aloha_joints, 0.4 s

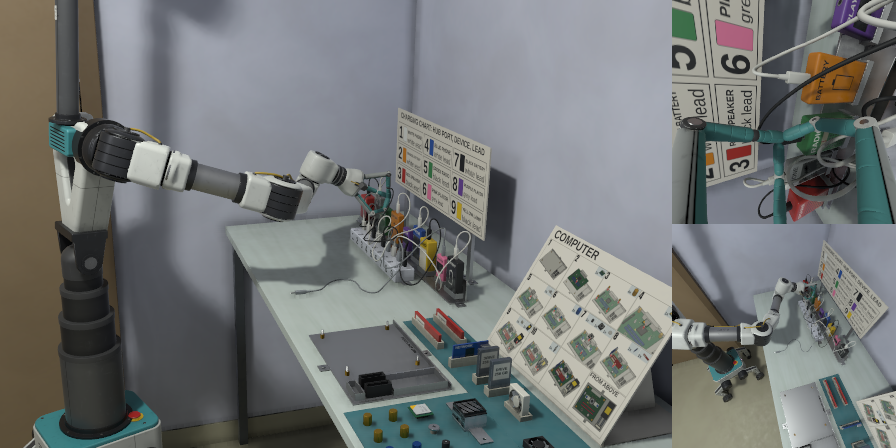R joints 74 28 -85 77 10 -61 -69, 908 -182 119, 87 -19 -46, -31 52 -80, 4, tips 0 -5 168, 7 1 166, -13 0 168. Torso joints 294. Base. Camera -624 -1906 796, 58 76 -31, 80 -60 1
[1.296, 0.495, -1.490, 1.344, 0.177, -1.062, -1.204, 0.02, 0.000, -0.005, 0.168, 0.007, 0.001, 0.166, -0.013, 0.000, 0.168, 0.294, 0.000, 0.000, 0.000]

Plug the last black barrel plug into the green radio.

[1.295, 0.495, -1.493, 1.346, 0.179, -1.065, -1.205, 0.00, 0.000, 0.001, 0.164, 0.001, 0.001, 0.164, -0.002, 0.001, 0.164, 0.293, 0.000, 0.000, 0.000]
